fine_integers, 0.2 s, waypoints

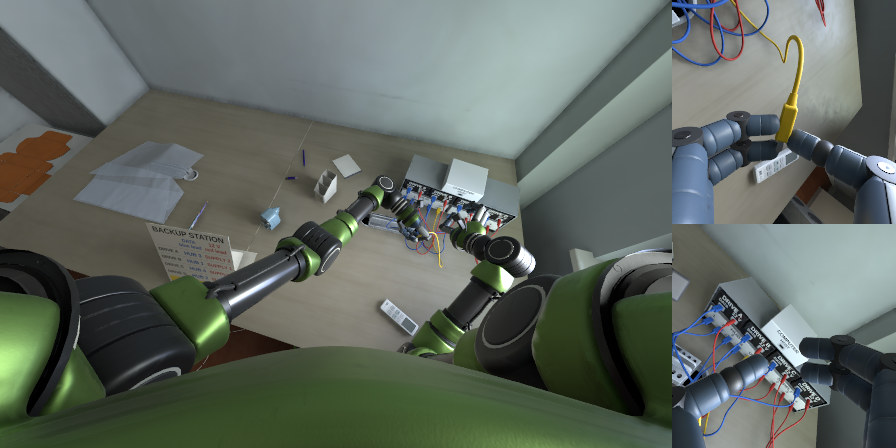R 468 -395 1085, 92 -23 -32, 8 -69 72, 25, tips 0 -22 129, 12 20 131, -12 20 131. L 424 -300 947, -38 -50 -78, -62 -48 62, 4, tips 0 10 129, 12 -11 131, -12 -10 130. Base. Head 0 62. Camera 97 -2 1690, 47 0 -88, 0 -100 0
46815,-39463,108476,20497,6524,13095,2467,0,-2163,12917,1152,2022,13061,-1152,2005,13079,42445,-29988,94713,22451,-10234,-1935,432,0,1046,12881,1152,-1147,13059,-1151,-1045,12992,0,0,0,-7,10811

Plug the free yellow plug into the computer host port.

46434,-37998,104854,28366,-641,13825,2452,0,-2168,12910,1152,2002,13052,-1151,2004,13013,42435,-30006,94619,22452,-10235,-1930,0,0,619,12586,1151,-583,12769,-1151,-670,12805,-19,9,-3,-24,10811
